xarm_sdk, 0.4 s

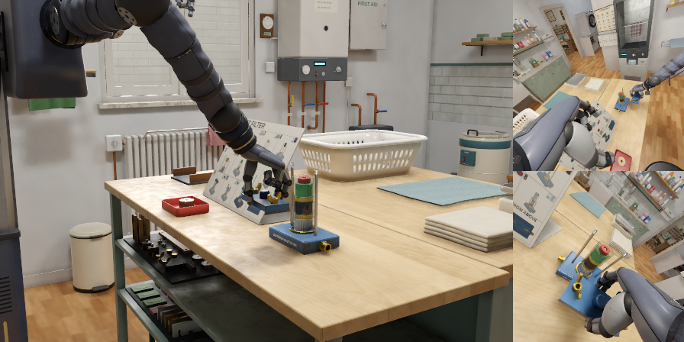R 394 -484 140, 0 0 -100, 98 -18 0, 53, tips 15 12 125, 24 80 126, 6 80 125, -10 41 58, -22 41 53. L 424 -7 592, -26 -23 -94, -67 75 0, 47, tips 15 -4 125, 15 -89 126, 6 -43 74, -10 -40 66, -21 -39 59. Camera -324 -1482 436, 56 81 -19, 82 -57 0
right.set_servo_cartesian([394.4, -484.4, 140.1, -179.9, 0.1, 79.9])
right.set_gripper_position(472)
right.move_thumb(15.3, 12.2, 124.6)
right.move_index(23.7, 80.5, 125.5)
right.move_middle(5.9, 80.5, 125.3)
right.move_ring(-9.7, 40.9, 57.8)
right.move_little(-21.5, 40.5, 52.6)
left.set_servo_cartesian([424.5, -7.2, 592.3, -180.0, -20.3, -138.3])
left.set_gripper_position(418)
left.move_thumb(15.3, -3.9, 124.6)
left.move_index(14.9, -89.0, 125.6)
left.move_middle(6.2, -43.3, 74.4)
left.move_ring(-9.6, -39.9, 66.2)
left.move_little(-21.1, -39.1, 59.5)

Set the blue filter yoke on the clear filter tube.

right.set_servo_cartesian([432.2, -479.7, 233.3, -180.2, -0.2, 81.6])
right.set_gripper_position(344)
right.move_thumb(17.1, 38.9, 119.5)
right.move_index(22.7, 66.2, 123.6)
right.move_middle(5.5, 66.3, 122.1)
right.move_ring(-10.7, 42.5, 55.7)
right.move_little(-21.7, 42.0, 50.6)
left.set_servo_cartesian([424.4, -6.9, 592.4, -180.0, -20.3, -138.2])
left.set_gripper_position(420)
left.move_thumb(15.2, -4.0, 124.6)
left.move_index(14.9, -88.4, 125.6)
left.move_middle(6.2, -43.0, 74.2)
left.move_ring(-9.6, -40.8, 65.9)
left.move_little(-20.9, -39.9, 59.1)
